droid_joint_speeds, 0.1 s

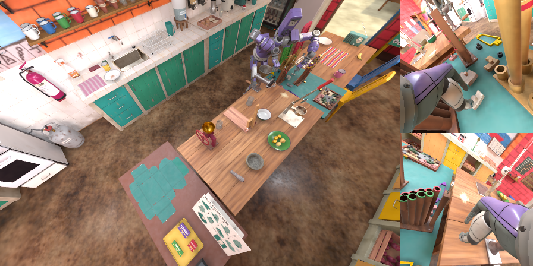R joints 7 135 33 132 82 -43 70, 469 -154 988, 0 0 -100, 98 20 0, 14, tips 15 26 124, 15 68 125, 6 44 74, -10 40 66. L joints 90 97 -74 127 108 -44 -45, 363 283 828, -1 0 -100, -46 89 0, 14, tips 15 -26 125, 15 -67 125, 6 -43 75, -10 -40 66. Torso joints 331. Base. Camera 1729 -1250 2131, -46 4 -89, 17 98 -5

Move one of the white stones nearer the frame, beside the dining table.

[0.00, 0.00, 0.00, 0.00, 0.00, 0.00, 0.00, 0.85, 0.000, 0.000, 0.000, 0.000, 0.000, 0.000, 0.000, 0.000, 0.000, 0.000, 0.000, 0.000, 0.00, 0.00, 0.00, 0.00, 0.00, 0.00, 0.00, 0.85, 0.000, 0.000, 0.000, 0.000, 0.000, 0.000, 0.000, 0.000, 0.000, 0.000, 0.000, 0.000, 0.000, 0.000, 0.000, 0.00]
